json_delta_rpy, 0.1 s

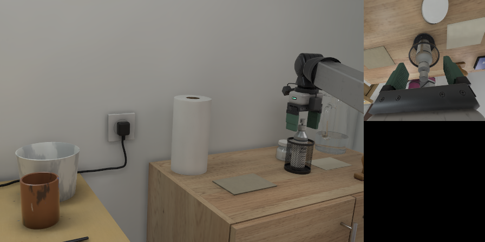R 373 -979 145, 0 0 -100, -70 -71 0, 79. Camera 443 178 385, 26 -94 -22, -96 -27 5

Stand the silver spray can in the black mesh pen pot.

{"arm": {"position": {"x": -0.1, "y": 0.2, "z": 16.1}, "grip": 1.00}}
